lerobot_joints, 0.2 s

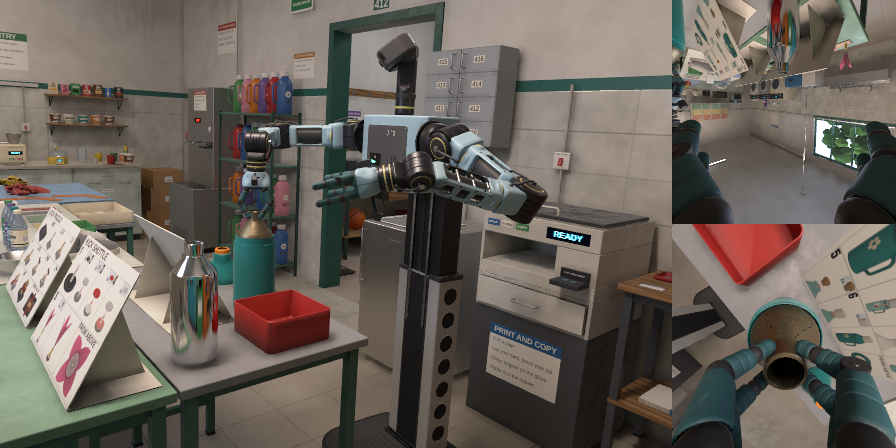R joints 86 46 -90 103 -93 88 -96, 472 -175 301, 0 0 -100, 89 -45 0, 19, tips 19 -16 130, 19 20 130, -19 23 131, -19 -20 130. L joints -17 62 23 117 109 -38 -132, 523 302 438, 75 -62 -25, 63 77 -1, 112, tips 18 86 119, 19 -87 118, -19 -87 119, -19 86 119. Torso joints 860. Base. Camera 1119 1309 590, -53 -83 -19, -85 53 5
{"right_j1.pos": 86.4, "right_j2.pos": 46.1, "right_j3.pos": -90.1, "right_j4.pos": 103.0, "right_j5.pos": -93.0, "right_j6.pos": 88.1, "right_j7.pos": -96.5, "right_grip.pos": 17, "right_thumb_x.pos": 19.0, "right_thumb_y.pos": -15.9, "right_thumb_z.pos": 130.4, "right_index_x.pos": 18.6, "right_index_y.pos": 19.7, "right_index_z.pos": 129.7, "right_middle_x.pos": -18.6, "right_middle_y.pos": 23.2, "right_middle_z.pos": 130.9, "right_ring_x.pos": -18.6, "right_ring_y.pos": -20.5, "right_ring_z.pos": 130.2, "left_j1.pos": -16.8, "left_j2.pos": 61.8, "left_j3.pos": 22.8, "left_j4.pos": 116.7, "left_j5.pos": 109.2, "left_j6.pos": -38.4, "left_j7.pos": -131.6, "left_grip.pos": 100, "left_thumb_x.pos": 18.4, "left_thumb_y.pos": 85.7, "left_thumb_z.pos": 118.9, "left_index_x.pos": 18.6, "left_index_y.pos": -86.6, "left_index_z.pos": 118.4, "left_middle_x.pos": -18.6, "left_middle_y.pos": -86.5, "left_middle_z.pos": 118.6, "left_ring_x.pos": -18.6, "left_ring_y.pos": 85.7, "left_ring_z.pos": 118.9, "t1.pos": 860.2, "forward.pos": 0.0, "left.pos": 0.0, "turn_left.pos": 0.0}

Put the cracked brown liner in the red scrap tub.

{"right_j1.pos": 86.8, "right_j2.pos": 46.2, "right_j3.pos": -89.8, "right_j4.pos": 103.1, "right_j5.pos": -92.7, "right_j6.pos": 88.5, "right_j7.pos": -96.4, "right_grip.pos": 3, "right_thumb_x.pos": 18.5, "right_thumb_y.pos": -3.0, "right_thumb_z.pos": 125.0, "right_index_x.pos": 18.6, "right_index_y.pos": 3.9, "right_index_z.pos": 123.7, "right_middle_x.pos": -18.6, "right_middle_y.pos": 1.8, "right_middle_z.pos": 122.9, "right_ring_x.pos": -18.6, "right_ring_y.pos": -2.1, "right_ring_z.pos": 123.2, "left_j1.pos": -16.9, "left_j2.pos": 61.7, "left_j3.pos": 22.9, "left_j4.pos": 116.8, "left_j5.pos": 109.1, "left_j6.pos": -38.5, "left_j7.pos": -131.6, "left_grip.pos": 100, "left_thumb_x.pos": 18.3, "left_thumb_y.pos": 87.0, "left_thumb_z.pos": 117.6, "left_index_x.pos": 18.6, "left_index_y.pos": -87.7, "left_index_z.pos": 117.8, "left_middle_x.pos": -18.6, "left_middle_y.pos": -86.6, "left_middle_z.pos": 118.5, "left_ring_x.pos": -18.6, "left_ring_y.pos": 87.2, "left_ring_z.pos": 118.4, "t1.pos": 860.2, "forward.pos": -0.1, "left.pos": 0.2, "turn_left.pos": 0.0}
